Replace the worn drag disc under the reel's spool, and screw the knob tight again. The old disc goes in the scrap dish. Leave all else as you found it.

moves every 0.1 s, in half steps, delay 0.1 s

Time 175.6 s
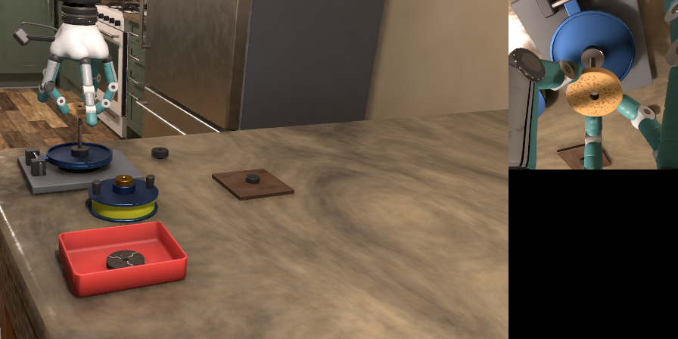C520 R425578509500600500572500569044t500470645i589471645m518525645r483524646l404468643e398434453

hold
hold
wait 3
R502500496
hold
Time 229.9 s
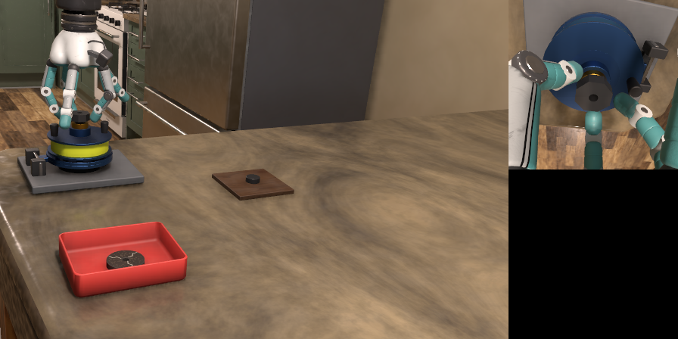C520 R425580509500600500403500523042t500471646i611464631m517523647r483524647l390465632e398435454

hold
hold
Rt500503500m497497500r502497500l497499497
Rt500506500m497496500r503496500
R500498498500504500500t500509500m496495500r503495500
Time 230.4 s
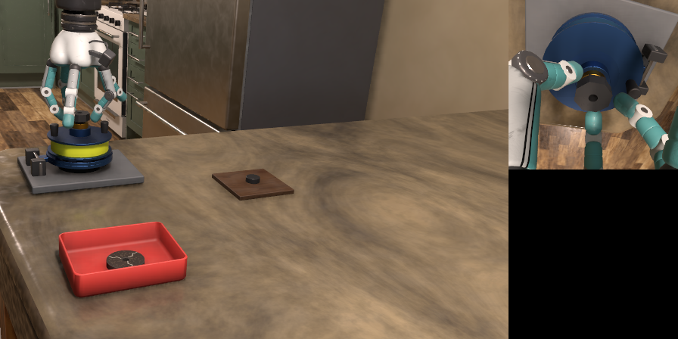C520 R425580509500600500402500520041t500471646i613464629m517523647r483523647l390464632e398435454

R500498498500508500500t500504500m497495500r503495500
R500498496502518500500t500499500m497495500r503495500
R500498496502532500500t500507497i499500501m496495497r503495497l498499498
R500498496500554500500t500521489i495501505m489486490r510486491l501500500
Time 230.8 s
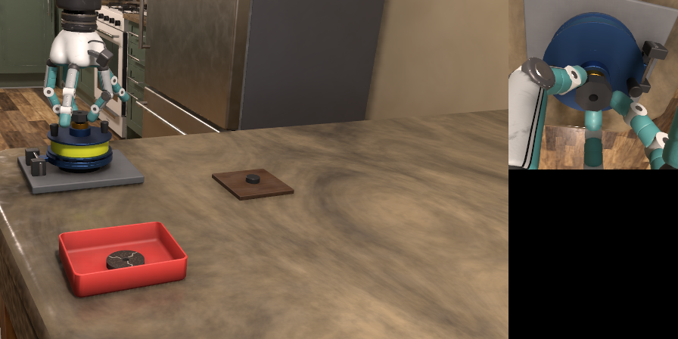C520 R425580509500600500404500527031t500476647i613464629m514518648r486519647l389464631e398435454

R502500498500574500500t500531479i494502505m483479482r516478482l504501503
R502498498500586500500t500532477i494502505m482477481r517476481l506502505
R500496498500590500500i494502505m481477481l505501504
R500496498500592500500i494502505m481476480r517475481l503501502
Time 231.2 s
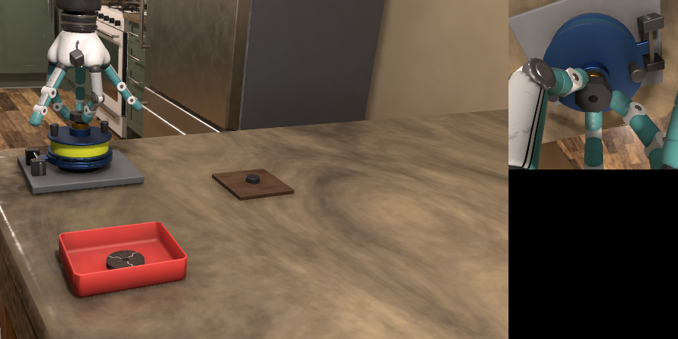C520 R425580508500600500430500572027t500479646i607465634m514517646r487518646l396466637e398435454

R500496498500594500500i494502505
R500496498500594500500i494502504l501501501
R500496498500592500500i495502503l504501502
R500496498500592500500
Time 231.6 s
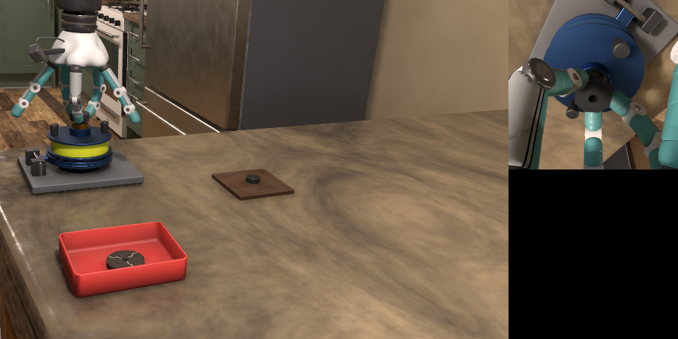C520 R425580508500600499495501600027t500479646i601467639m513517646r487518646l399467639e398435455

R502496498500594500500i495501503l502501501
R502496498500594500500i495502503m481477480l504501502
R500496498500592500500i495501503l505502503
R500496496500592500500
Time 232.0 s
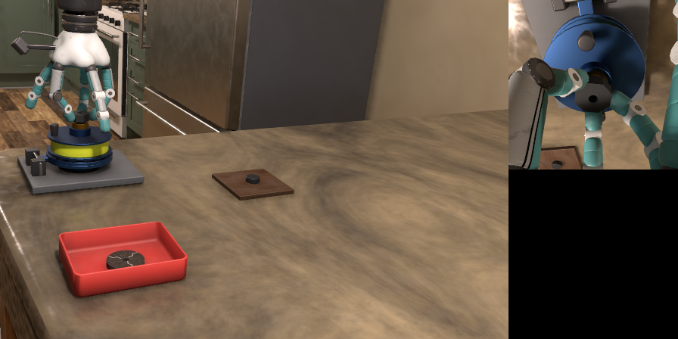C520 R425580509500600499568501573027t500479646i594469643m513517646r487518646l404469642e398435455

R502496496500594500500
R500498496500594500500
R500498496500592500500
R500496496500588500500
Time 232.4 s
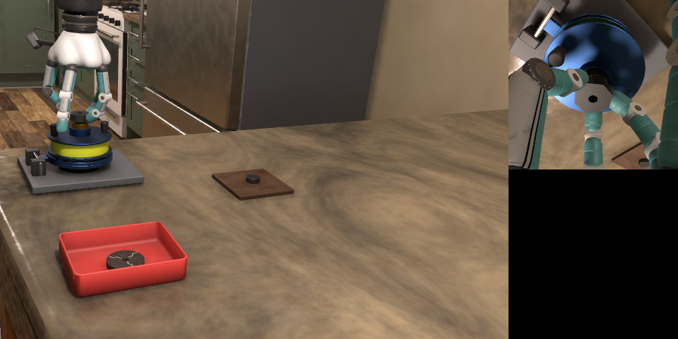C520 R425580509499600499598501519027t500479646i592470644m513517646r487518646l408470644e398435455

R500496496500584500500
R500498496500576500500
R500498496500570500500m479478480r516475480l501500500
R500496498500564500500
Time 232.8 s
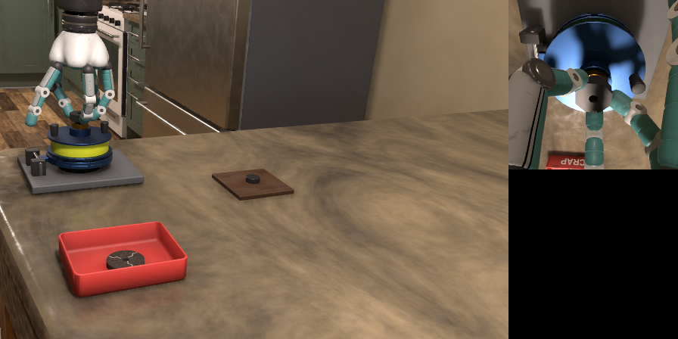C520 R425580509499600500590500457027t500479645i592470644m515516646r489519646l408470644e399435455

R502496498500556500500
R502498498502548500500m476479480r514474481l502501501
R502498498502544498500
R502496498500536500500
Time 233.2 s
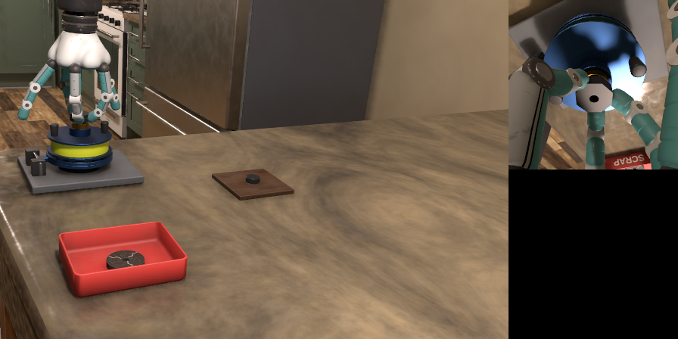C520 R425580509499600500564501423027t500479645i592470644m516516646r490519646l409470644e399435455

R502496498500526500500t501531478m475479479r512473481
R502498498500514500500
R502496496500506500500
Rt501530478m473480479r511472481
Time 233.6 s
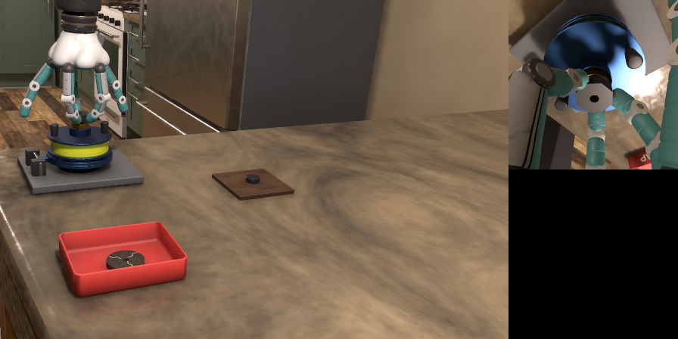C520 R425580509500600500548500413027t500479645i592470644m516516646r490519646l411471645e398435455

hold
Rt501524485m481482485r509478487
Rt500509496m492494496r503492496
Rt500499500m500500501r500501500
R502498498m500501500
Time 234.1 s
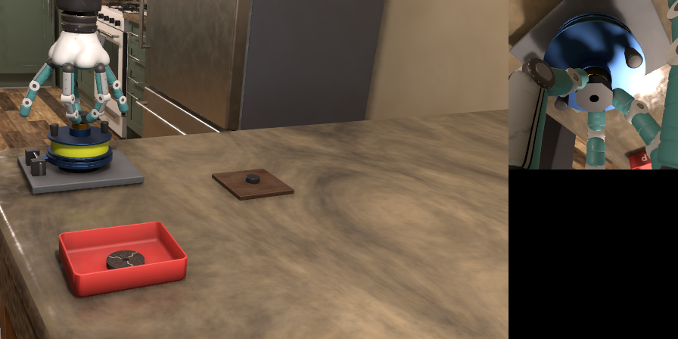C520 R425580508500600500548500412028t500479646i592470644m517516646r490519646l411471645e398435455

R502498498500500500500r499500500
Rt500500499m500501499r500500499
Rt500498499m501503499r499502499
R500488496t500494500i507498496m503508500r495505500l492497496
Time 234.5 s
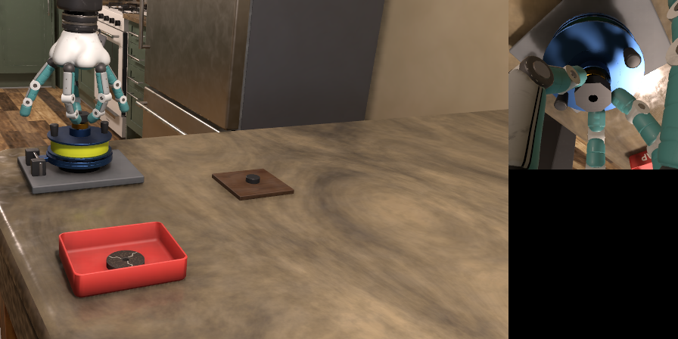C520 R425580509500600500548500412032t500476646i592470644m518517647r489521646l411471645e398435455

R500474496t500488500i512496493m504510500r491508500l487496492
R498454492i512496492m503509501l486495491
R494438488t500494500i510497493m502506500l487496491
R490428478i508498493r497501501l489496492
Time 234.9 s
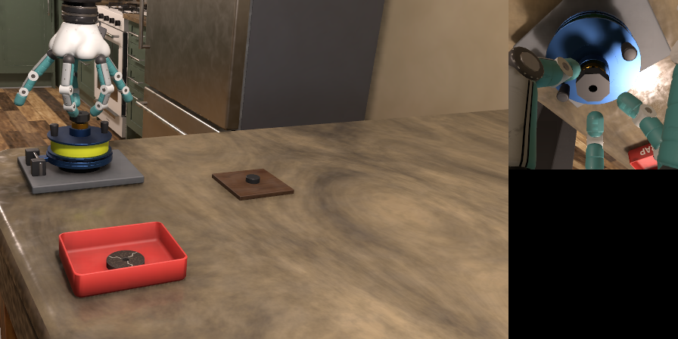C520 R425575508500600500548500412051t500466646i602467638m521526646r482528646l400468639e397432451

R485428468t500500501i507498494m500502500l492497493
R485442466i506498495
R487458470l497499497
R492478478
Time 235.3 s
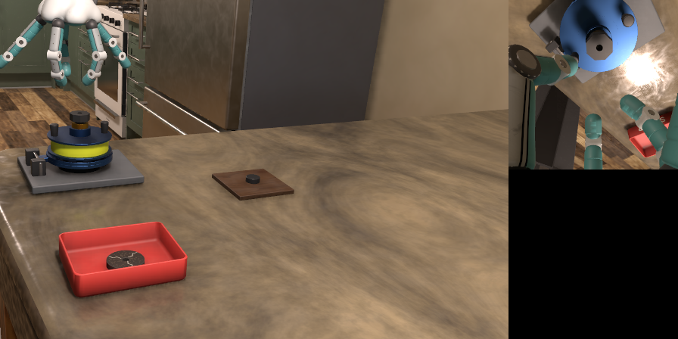C520 R422560503500600500548500412056t500464647i611464631m521529647r479529647l391464632e390425439

R494494484
Ri501500499
hold
R500498496
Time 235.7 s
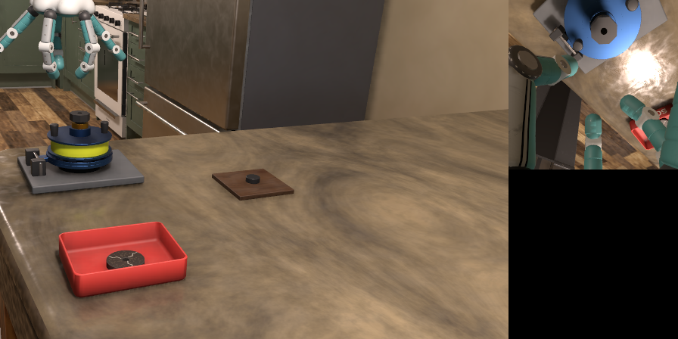C520 R421558500500600500548500412056t500464647i611464631m521529647r479529647l389464631e388423435

Ri502499498
hold
hold
Ri501500499
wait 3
Ri502499498
hold
hold
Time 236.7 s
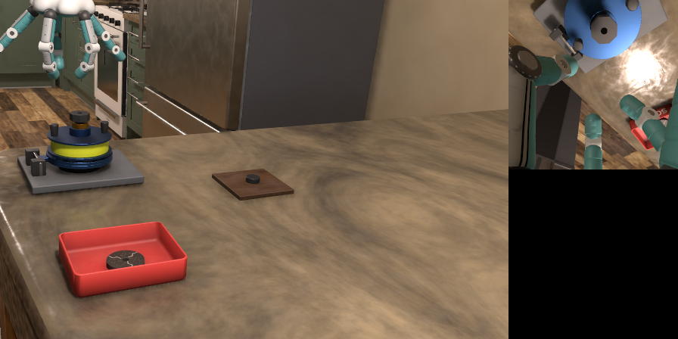C520 R421558500500600500548500412056t500464647i611464631m521529647r479529647l389464630e388423435

Ri501500499
hold
hold
hold
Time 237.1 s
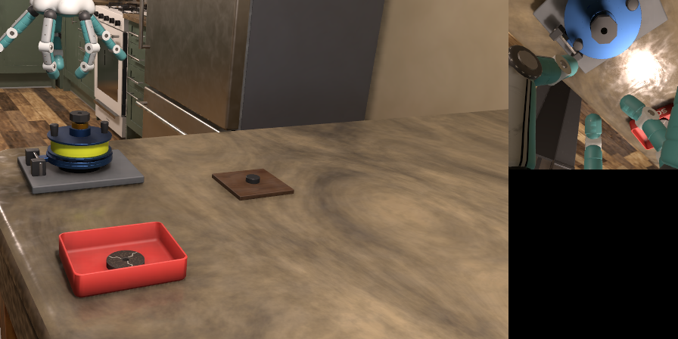C520 R421558500500600500548500412056t500464647i612464630m521529647r479529647l389464630e388423435

hold
Ri502499498
done
